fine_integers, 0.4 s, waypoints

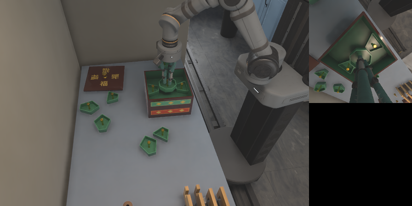R 476 -110 136, 0 1 -100, -98 20 0, 12. Base. Camera 792 654 856, -22 -65 -73, -95 31 0
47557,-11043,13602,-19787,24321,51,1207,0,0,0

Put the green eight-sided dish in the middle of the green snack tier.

47585,-11018,10915,-19778,24319,-1,860,-3,-19,0
